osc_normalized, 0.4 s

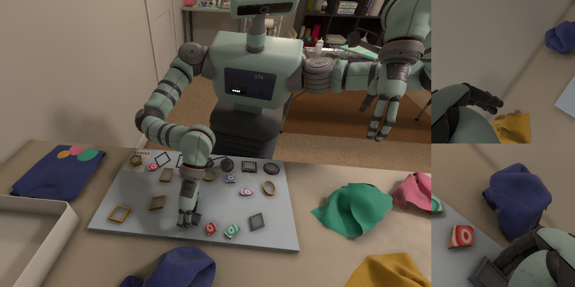R 643 -49 29, 1 0 -100, 100 -2 1, 28, tips 13 16 105, 18 57 106, 3 57 106. L 479 292 306, 0 0 -100, -100 0 0, 81, tips 13 10 103, 18 -89 104, 3 -90 105. Base. Camera 925 90 560, -73 -20 -66, -28 96 2

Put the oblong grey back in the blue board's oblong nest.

[-0.018, -0.008, 0.137, 0.005, 0.015, 0.042, 0.66, 0.000, 0.000, 0.000, 0.000, 0.000, 0.000, 0.000, 0.000, 0.000, 0.000, 0.000, 0.000, 0.000, 0.000, 0.000, -1.00, 0.000, 0.000, 0.000, 0.000, 0.000, 0.000, 0.000, 0.000, 0.000, 0.000, 0.000, 0.000]
